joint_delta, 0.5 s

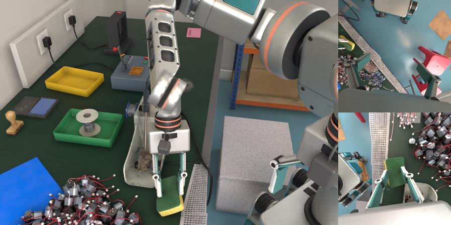R joints -48 131 47 120 -98 58 -16, 531 -238 64, 12 22 -97, 88 -47 0, 43. L joints 129 26 -91 106 -102 114 -137, 479 92 274, 0 0 -100, 0 100 0, 144. Torso joints 188. Camera 843 213 723, -45 -66 -60, -82 57 0

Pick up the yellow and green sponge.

R486503498489513489455499 L499500500500500500500500
